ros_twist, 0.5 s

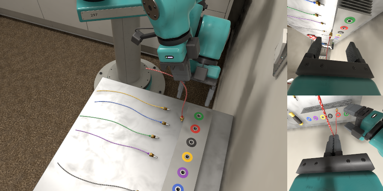R 828 60 281, 23 23 -95, -87 49 -9, 1. L 806 120 142, 58 -33 -74, 49 87 -1, 71. Camera 1203 -96 739, -58 10 -81, 16 99 1

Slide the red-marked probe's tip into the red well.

right_twist: {linear: {x: 0.000, y: 0.000, z: 0.000}, angular: {x: 0.00, y: 0.00, z: 0.00}}
right_gripper: {position: 0.003}
left_twist: {linear: {x: 0.000, y: 0.000, z: 0.000}, angular: {x: 0.00, y: 0.00, z: 0.00}}
left_gripper: {position: 0.071}
